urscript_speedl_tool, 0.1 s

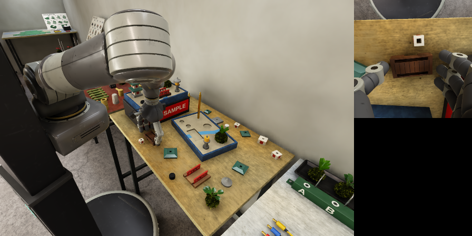R -117 544 665, -8 100 2, -53 -6 84, 92, tips 0 -59 176, 30 56 178, 0 56 178, -30 57 178. Base. Camera 581, 0 56 83, 100 0 0

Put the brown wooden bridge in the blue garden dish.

speedl(in_tool([-0.002, 0.000, 0.024, 0.00, 0.00, 0.00]), a=5)
rq_move(110)
set_thumb([0.000, 0.040, 0.000])
set_index([0.000, -0.034, 0.000])
set_middle([0.000, -0.044, 0.000])
set_ring([0.000, -0.057, 0.002])
set_base([0.000, 0.000, 0.00])
